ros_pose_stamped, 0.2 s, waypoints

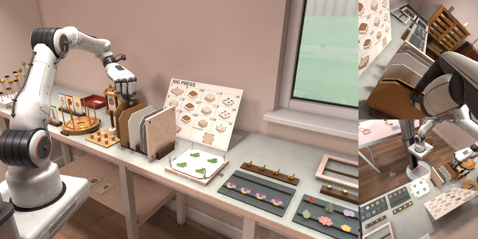R 626 -74 215, -10 -8 -99, -43 -89 12, 0, tips 22 55 176, 23 75 178, 9 64 89, -14 61 79, -31 60 72. Base. Camera -538 -658 664, 88 25 -39, 27 -96 -2
pose: {position: {x: 0.6263, y: -0.0744, z: 0.2146}, orientation: {x: 0.972, y: -0.224, z: -0.038, w: 0.052}}
gripper: {position: 0.0000}
thumb: {thumb_x: 0.0216, thumb_y: 0.0550, thumb_z: 0.1761}
index: {index_x: 0.0233, index_y: 0.0748, index_z: 0.1784}
middle: {middle_x: 0.0088, middle_y: 0.0644, middle_z: 0.0887}
ring: {ring_x: -0.0141, ring_y: 0.0611, ring_z: 0.0793}
little: {little_x: -0.0311, little_y: 0.0597, little_z: 0.0721}
base: {forward: 0.0000, left: 0.0000, turn_left: 0.000}

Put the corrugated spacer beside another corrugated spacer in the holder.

pose: {position: {x: 0.6255, y: -0.0739, z: 0.2122}, orientation: {x: 0.972, y: -0.224, z: -0.036, w: 0.051}}
thumb: {thumb_x: 0.0234, thumb_y: 0.0670, thumb_z: 0.1721}
index: {index_x: 0.0253, index_y: 0.0633, index_z: 0.1739}
middle: {middle_x: 0.0087, middle_y: 0.0639, middle_z: 0.0888}
ring: {ring_x: -0.0146, ring_y: 0.0608, ring_z: 0.0794}
little: {little_x: -0.0304, little_y: 0.0593, little_z: 0.0726}
